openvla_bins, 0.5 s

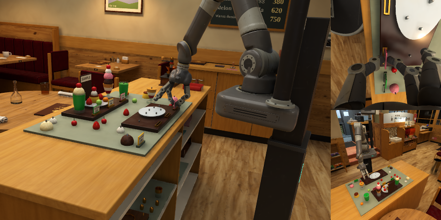R 55 -45 1463, -18 93 32, -94 -26 23, 4, tips 0 -15 176, 30 100 175, 0 12 178, -30 100 175. Base. Camera 444, 7 -96 -29

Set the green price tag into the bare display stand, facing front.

134 100 141 127 128 127 26 128 126 128 128 145 116 128 132 128 128 145 116 128 128 128
